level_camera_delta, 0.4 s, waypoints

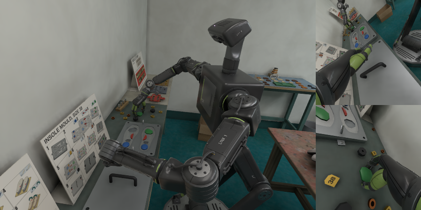R -100 684 1263, 0 100 1, -78 1 -63, 45, tips 15 15 124, 24 76 125, 7 76 125, -10 40 63, -21 39 57. L -102 617 610, 0 100 1, -12 1 -99, 0, tips 65 -95 79, 23 -80 105, 5 -84 111, -13 -78 106, -31 -68 91. Base. Camera 699, 2 44 90, 100 -5 0

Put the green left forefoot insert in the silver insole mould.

R498456486500470500485t500504500i500498500m500498500r500501499l500501498 L500500500499500500500t501499500i500501500m500499499r500500500l500500500 B500500500
